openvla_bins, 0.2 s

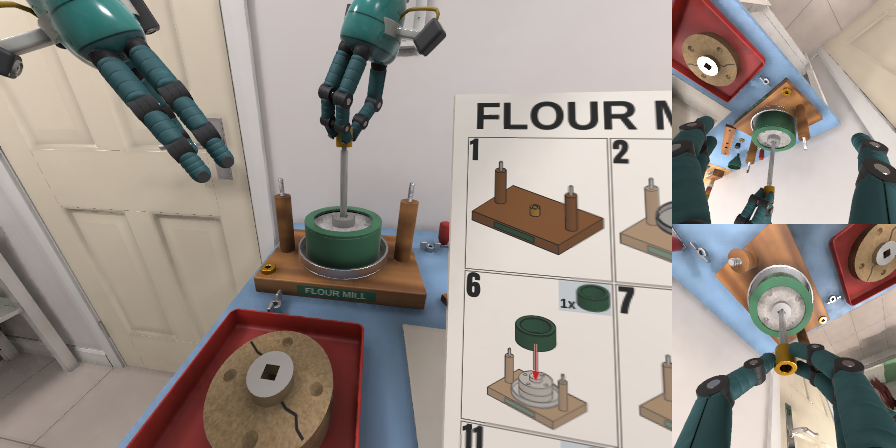R 17 -136 325, -26 80 54, -63 29 -73, 15, tips 0 -17 144, 12 13 146, -12 17 146. L -155 -78 250, 35 72 60, -59 -33 74, 126, tips 0 82 141, 12 -81 142, -12 -81 142. Base. Head -14 24. Camera 1067, 0 -91 -41

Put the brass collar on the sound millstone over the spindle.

128 134 131 128 128 128 0 128 128 128 128 128 128 128 128 128 128 128 128 128 128 128 255 128 128 128 128 128 128 128 128 128 128 128 128 128 128
